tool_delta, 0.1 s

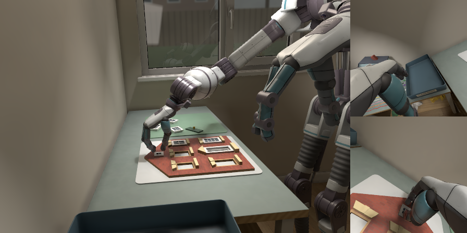R -85 365 886, 1 100 0, -100 1 -9, 17, tips 21 39 153, 30 78 155, 6 77 154. L 199 119 375, -2 100 -1, 95 2 30, 119, tips 21 13 152, 30 -130 154, 6 -130 154. Base. Camera 418, -1 26 96, 100 5 0

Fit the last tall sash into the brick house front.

R481501494499500502506t500495500i500503500m500504500 L500500500 B500500500
